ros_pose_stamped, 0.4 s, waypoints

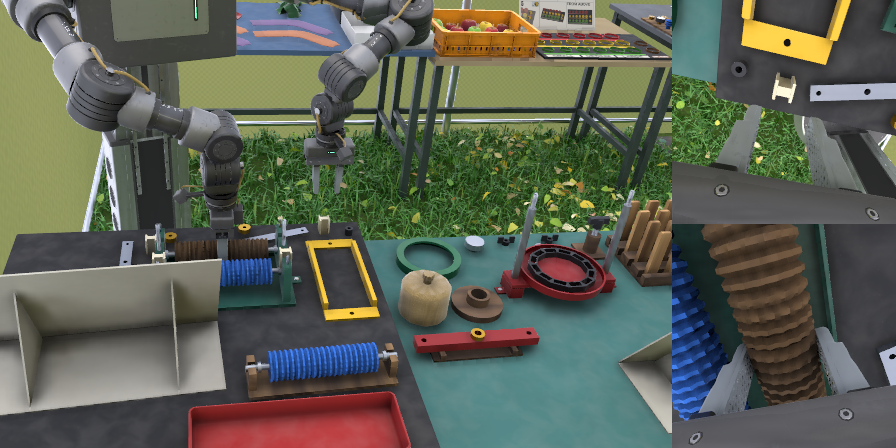R 462 12 63, 0 0 -100, -95 31 0, 54. L 400 297 132, 0 0 -100, -31 -95 0, 40. Base. Camera 1657 -413 957, -72 43 -54, 47 88 7
right_pose: {position: {x: 0.4615, y: 0.0120, z: 0.0628}, orientation: {x: -0.587, y: 0.810, z: 0.000, w: 0.001}}
right_gripper: {position: 0.0539}
left_pose: {position: {x: 0.4000, y: 0.2972, z: 0.1320}, orientation: {x: -0.988, y: 0.155, z: 0.000, w: 0.001}}
left_gripper: {position: 0.0399}
base: {forward: 0.0000, left: 0.0000, turn_left: 0.000}

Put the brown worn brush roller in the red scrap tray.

right_pose: {position: {x: 0.4737, y: -0.0154, z: 0.2031}, orientation: {x: -0.567, y: 0.824, z: 0.003, w: 0.001}}
right_gripper: {position: 0.0439}
left_pose: {position: {x: 0.4000, y: 0.2974, z: 0.1327}, orientation: {x: -0.988, y: 0.155, z: 0.000, w: 0.001}}
